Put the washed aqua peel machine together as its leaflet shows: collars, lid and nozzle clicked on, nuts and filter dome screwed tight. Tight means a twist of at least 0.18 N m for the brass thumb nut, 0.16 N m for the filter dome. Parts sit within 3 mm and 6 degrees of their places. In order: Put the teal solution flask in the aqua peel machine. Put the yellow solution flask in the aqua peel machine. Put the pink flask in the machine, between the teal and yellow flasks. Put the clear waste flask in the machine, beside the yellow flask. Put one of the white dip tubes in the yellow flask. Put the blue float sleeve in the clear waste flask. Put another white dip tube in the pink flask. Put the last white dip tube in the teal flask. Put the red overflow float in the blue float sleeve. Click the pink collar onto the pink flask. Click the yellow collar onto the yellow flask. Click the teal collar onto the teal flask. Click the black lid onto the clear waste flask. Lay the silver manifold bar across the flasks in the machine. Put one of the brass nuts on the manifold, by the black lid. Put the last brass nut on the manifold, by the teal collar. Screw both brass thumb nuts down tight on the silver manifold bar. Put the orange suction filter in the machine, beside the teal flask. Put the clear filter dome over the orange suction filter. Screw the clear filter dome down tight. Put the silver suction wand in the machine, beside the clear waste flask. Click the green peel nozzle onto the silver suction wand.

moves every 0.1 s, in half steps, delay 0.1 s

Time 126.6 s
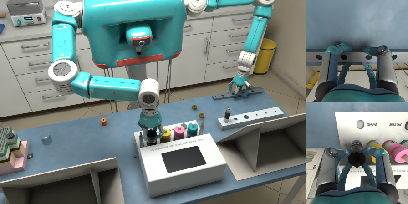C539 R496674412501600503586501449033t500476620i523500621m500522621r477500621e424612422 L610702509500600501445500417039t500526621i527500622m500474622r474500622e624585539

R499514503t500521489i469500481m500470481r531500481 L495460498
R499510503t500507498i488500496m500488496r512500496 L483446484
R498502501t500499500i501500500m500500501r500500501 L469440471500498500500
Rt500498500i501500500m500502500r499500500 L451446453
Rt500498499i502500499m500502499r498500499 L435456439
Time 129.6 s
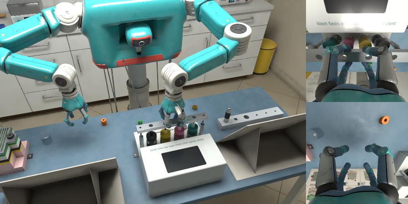C539 R418672432500600501586501449054t500466623i534500623m500534623r466500623e351598445 L516663417500600501449501414039t500526621i527500622m500474622r474500622e574597457

hold
hold
hold
hold
L499496503
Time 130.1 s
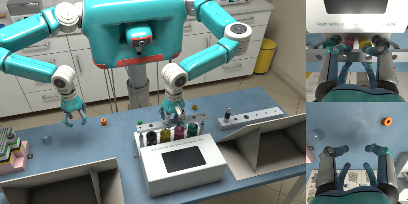C539 R417673432499600501586501449054t500466623i534500623m500534623r466500623e350598447 L516663417500600501449501414039t500526621i527500622m500474622r474500622e574597457

L500496504
hold
hold
hold
L499502503500498500500t500472484i460500471m501540471
L499508503m501540471
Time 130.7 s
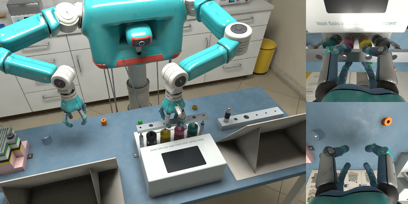C539 R417673432499600501586501448054t500466623i534500623m500534623r466500623e350598447 L516663418500600501449501414039t500526621i527500622m500474622r474500622e575597457

L499512503m501540471
L500512500m501540471
L498516501m501540471
L499520503m501540471
L501520502m501540471
